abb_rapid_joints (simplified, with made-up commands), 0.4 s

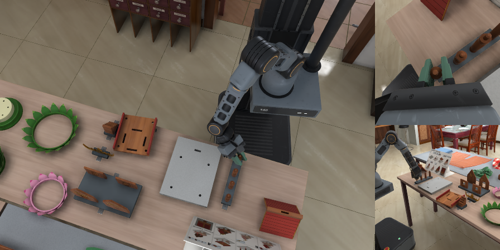R joints 43 38 120 71 54 27, 432 -150 786, 50 58 -64, 76 -65 0, 19. Torso joints 421. Base. Camera 920 -325 2065, -44 -4 -90, -9 100 0
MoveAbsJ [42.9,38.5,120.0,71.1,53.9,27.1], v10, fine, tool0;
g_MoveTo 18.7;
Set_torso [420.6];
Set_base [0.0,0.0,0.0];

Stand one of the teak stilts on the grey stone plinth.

MoveAbsJ [45.0,30.4,117.3,69.5,54.3,40.8], v200, fine, tool0;
g_MoveTo 0.0;
